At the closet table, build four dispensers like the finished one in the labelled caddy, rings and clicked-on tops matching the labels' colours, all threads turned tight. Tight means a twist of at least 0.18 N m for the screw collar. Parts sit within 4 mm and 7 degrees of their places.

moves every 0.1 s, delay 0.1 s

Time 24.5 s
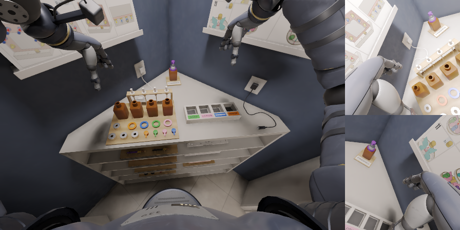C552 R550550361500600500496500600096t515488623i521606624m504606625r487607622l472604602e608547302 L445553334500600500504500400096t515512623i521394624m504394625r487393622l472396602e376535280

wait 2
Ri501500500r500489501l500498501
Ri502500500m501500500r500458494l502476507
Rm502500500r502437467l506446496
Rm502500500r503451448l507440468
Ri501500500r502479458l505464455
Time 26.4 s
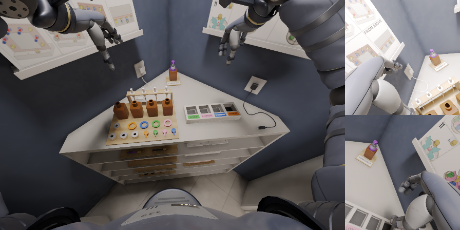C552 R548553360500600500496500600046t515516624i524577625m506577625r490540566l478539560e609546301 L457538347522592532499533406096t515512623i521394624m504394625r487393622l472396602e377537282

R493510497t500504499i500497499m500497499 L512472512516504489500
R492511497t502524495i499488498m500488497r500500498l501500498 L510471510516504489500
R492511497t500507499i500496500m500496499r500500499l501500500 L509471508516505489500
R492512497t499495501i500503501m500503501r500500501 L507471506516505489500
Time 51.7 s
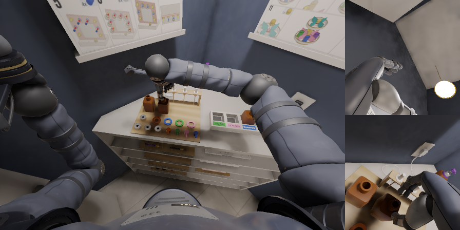C552 R488596359500600499513501599041t515519624i524575625m506575625r490541566l478539559e564558320 L442489302562430535567571523096t515512623i521394624m504394625r487393622l472396602e423618278

hold
R500500500
R500500500t500504500i500496500m500496500
R500503500t500505500i500495500m500495500
R500508500i500495500m500495500
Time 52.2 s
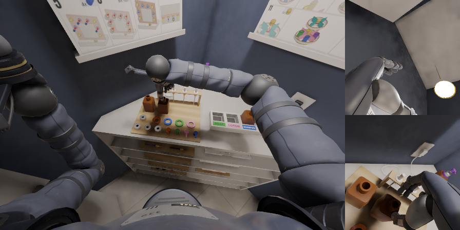C552 R488596359500600500513500599037t515521624i524573625m506572625r490541566l478539559e565559320 L442489302562430535567571523096t515512623i521394624m504394625r487393622l472396602e423618278

R500512500t500503500i500495500m500495500
R500514500t500503500i500495500m500495500
R500513500i500495500m500495500
R500510500t500503500i500495500m500495500
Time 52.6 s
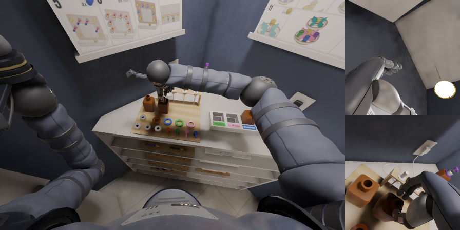C552 R488601359500600500513500599026t515525624i524566625m506566625r490541566l478539559e565561320 L442489302562430535567571523096t515512623i521394624m504394625r487393622l472396602e423618278

R500505500t500503500i500495500m500495500
Rt500503500i500495500m500495500
Rt500499500i500499500m500499500
Rt500506499i499498499m500498499r500500499
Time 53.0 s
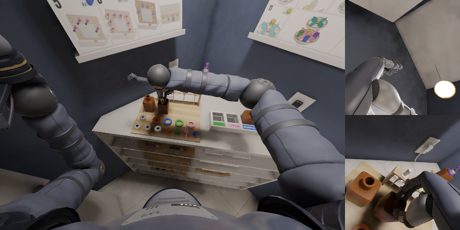C552 R488603359500600500513500599020t515526624i524561626m506561626r490541566l478539559e565562320 L442489302562430535567571523096t515512623i521394624m504394625r487393622l472396602e423618278

Rt501512497i499496498m500496497r500500497l501501498
Rt501515496i499494498m500494497
Rr500500497l501501497
Ri499493498m499493498r500500497
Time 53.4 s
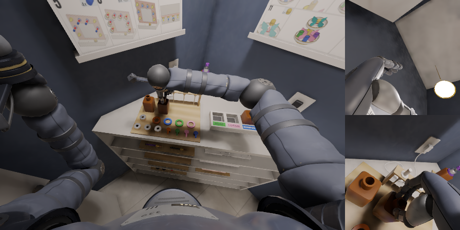C552 R488603359500600500513500599018t516528624i524561625m507561625r490541563l479540557e565562320 L442489302562430535567571523096t515512623i521394624m504394625r487393622l472396602e423618278

R500499499l500500498
R501493499r500500497l500500498
R505487499
R518483497t500513497r500501497l500501498
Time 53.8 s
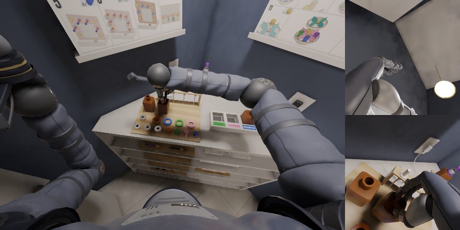C552 R489601359500600500513500599017t516528624i524561625m506561625r490540560l479540554e566561320 L442489302562430535567571523096t515512623i521394624m504394625r487393622l472396602e423618278

R533482493
R545486490r500501498l500501498
R550491490e546499487
R551494489r500501498l500501498e548501483
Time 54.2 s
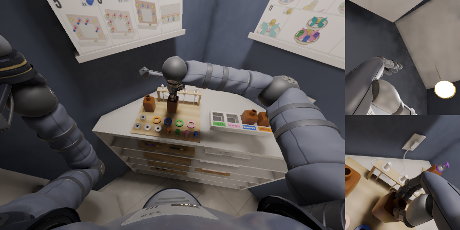C552 R506595355499600500513500599017t516528624i524561625m506561625r490542557l478541552e582558316 L442489302562430535567571523096t515512623i521394624m504394625r487393622l472396602e423618278

R551496489e548502479
R551497489e548500475
R551498489
R551498489
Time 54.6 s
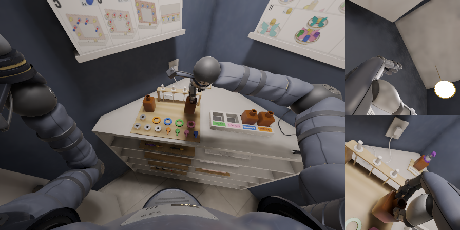C552 R528593350499600500513500599017t516528624i524561625m506561625r490542556l478542551e603558306 L442489302562430535567571523096t515512623i521394624m504394625r487393622l472396602e423618278

R551497489
R551497489
R551497489
R551497489
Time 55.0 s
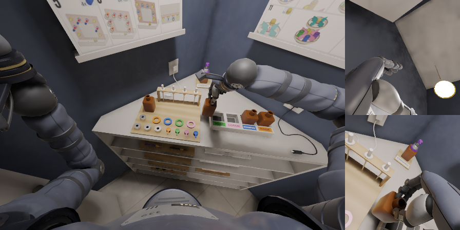C552 R550592346499600500513500599017t516528624i524561625m506561625r490542556l478542551e621557289 L442489302562430535567571523096t515512623i521394624m504394625r487393622l472396602e423618278

R550498489
R548499490
R544500491
R533503493500500499500
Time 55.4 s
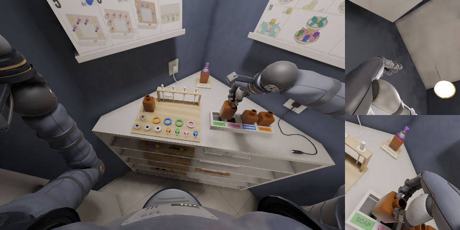C552 R570592341499600500513500599017t516528624i524561625m506561625r490542556l478542551e632554268 L442489302562430535567571523096t515512623i521394624m504394625r487393622l472396602e422618278

R520505496
R508504499
R502502500
hold
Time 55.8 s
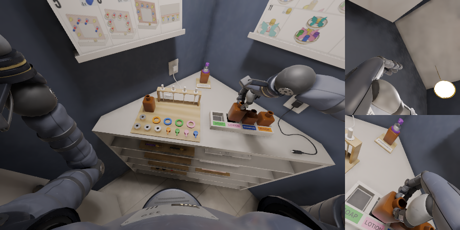C552 R576593340500600500513500599017t516528624i524561625m506561625r490542556l478542551e634554263 L442489302562430535567571523096t515512623i521394624m504394625r487393622l472396602e423618278

hold
R500500500500499500500
R500501500500497500500
R499502500500495500500
